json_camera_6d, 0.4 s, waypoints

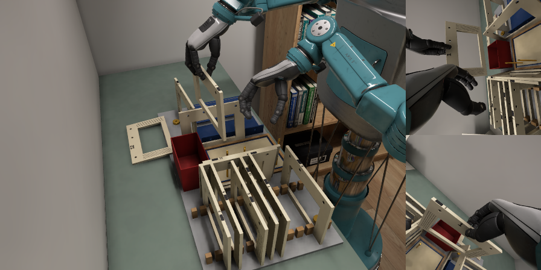R 5 -160 817, 5 77 64, -96 22 -19, 3, tips 15 38 124, 24 55 126, 7 56 125. L 139 -46 760, -19 98 5, 92 20 -33, 45, tips 15 -17 124, 24 -77 126, 6 -77 125. Base. Camera 748, -5 -77 -64
{"right": {"position": [0.005, -0.160, 0.817], "rotation": [0.289, 0.600, -0.746, -0.956, 0.219, -0.194], "gripper": 0.003, "thumb": [0.015, 0.038, 0.124], "index": [0.024, 0.055, 0.126], "middle": [0.007, 0.056, 0.125]}, "left": {"position": [0.139, -0.046, 0.760], "rotation": [0.331, 0.016, 0.943, 0.923, 0.201, -0.328], "gripper": 0.045, "thumb": [0.015, -0.017, 0.124], "index": [0.024, -0.077, 0.126], "middle": [0.006, -0.077, 0.125]}, "base": [0.000, 0.000, 0.000]}

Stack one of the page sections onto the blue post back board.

{"right": {"position": [-0.004, -0.161, 0.811], "rotation": [0.509, 0.525, -0.682, -0.860, 0.337, -0.382], "gripper": 0.000, "thumb": [0.018, 0.056, 0.118], "index": [0.022, 0.044, 0.122], "middle": [0.006, 0.048, 0.121]}, "left": {"position": [0.132, -0.063, 0.795], "rotation": [0.312, 0.305, 0.900, 0.883, 0.258, -0.393], "gripper": 0.045, "thumb": [0.015, -0.016, 0.124], "index": [0.023, -0.077, 0.125], "middle": [0.006, -0.077, 0.125]}, "base": [0.000, 0.000, 0.000]}
